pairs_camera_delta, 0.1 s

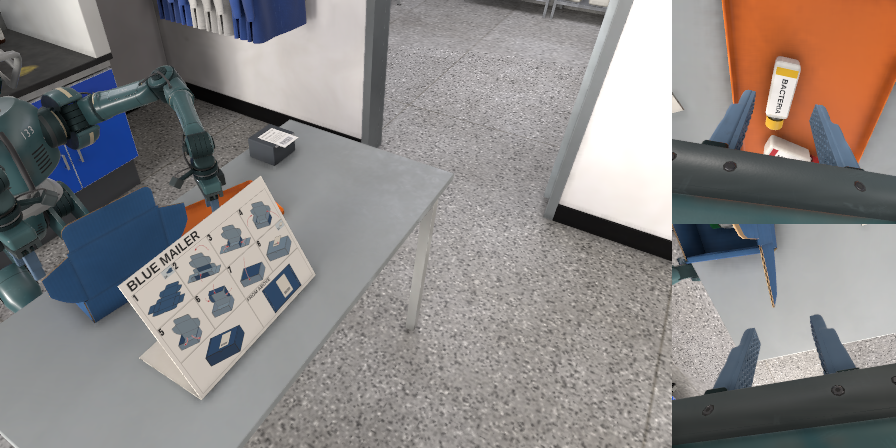R -604 83 987, -3 73 68, 81 42 -41, 51. L -343 -43 1398, 0 75 66, -48 -58 65, 55. Base. Camera 964, 0 -76 -66

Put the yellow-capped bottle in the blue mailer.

R: position x=+0 y=+0 z=+0 | L: position x=+4 y=+23 z=+22 rotation rx=+0.1 ry=-0.4 rz=-0.6 | base forward=+0 left=+0 turn_left=+0.0
